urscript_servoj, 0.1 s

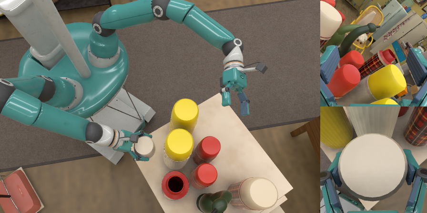R joints -2 17 129 144 11 3, 540 -133 149, 68 38 -63, 48 -88 0, 76. L joints 3 46 55 77 58 120, 735 92 370, 53 -85 0, -61 -38 69, 96. Torso joints 522. Camera 704 -261 1094, -22 29 -93, 81 58 -1
servoj([-0.0313, 0.2965, 2.2458, 2.5133, 0.1966, 0.0548]) # right
rq_move(54) # right
servoj([0.0528, 0.7994, 0.9653, 1.3408, 1.0063, 2.0971]) # left
rq_move(0) # left
set_torso([0.522])

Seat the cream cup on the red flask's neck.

servoj([-0.1075, 0.2000, 2.1714, 2.4870, 0.0152, 0.1898]) # right
rq_move(77) # right
servoj([0.0527, 0.7985, 0.9667, 1.3410, 1.0053, 2.0964]) # left
